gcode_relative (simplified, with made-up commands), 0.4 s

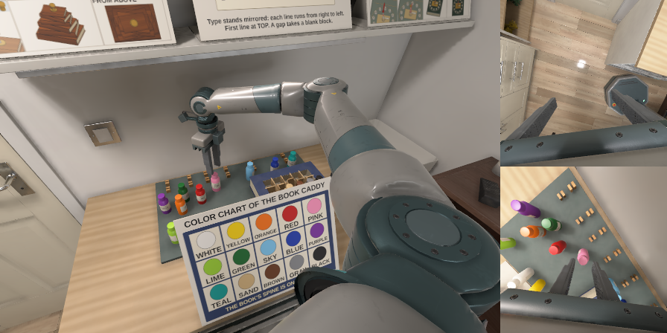R 649 -403 134, 0 0 -100, 34 -94 0, 40. L 436 546 332, 0 0 -100, 0 -100 0, 128. Base. Head -45 42. Camera 114 -58 696, 52 -53 -67, -71 -71 0

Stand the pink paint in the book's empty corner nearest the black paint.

T1 G91 G1 X0.6 Y0.6 Z-31.7
